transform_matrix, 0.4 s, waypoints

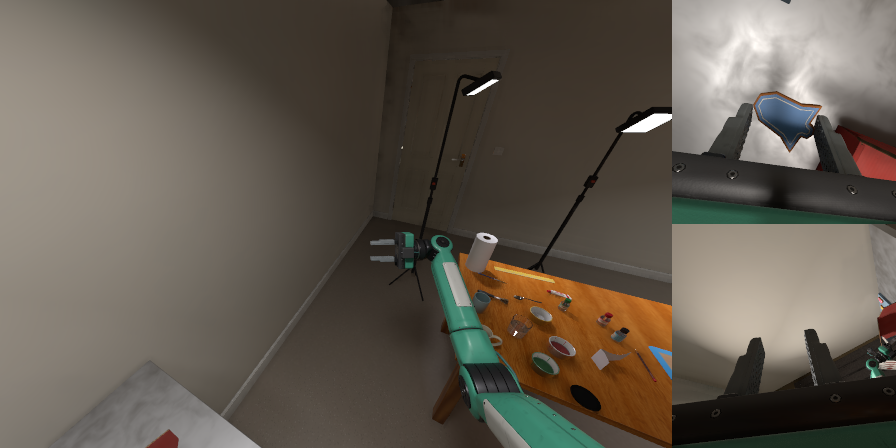R 694 -192 1303, 7 100 0, -43 3 -90, 40. L 44 580 984, 16 21 -97, 93 -36 7, 60. Base. Camera 141 -9 1752, 85 -9 -52, -11 -99 0
right matrix: 0.902 -0.426 0.071 0.694 -0.066 0.026 0.997 -0.192 -0.426 -0.905 -0.005 1.303; gripper: 0.040
left matrix: 0.334 0.930 0.157 0.044 0.909 -0.361 0.208 0.580 0.250 0.073 -0.966 0.984; gripper: 0.060
base: 0.000 0.000 0.000

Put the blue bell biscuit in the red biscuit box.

right matrix: 0.902 -0.425 0.071 0.694 -0.066 0.026 0.997 -0.193 -0.426 -0.905 -0.005 1.303
left matrix: 0.433 0.886 0.168 0.078 0.866 -0.460 0.195 0.488 0.250 0.061 -0.966 0.986; gripper: 0.056
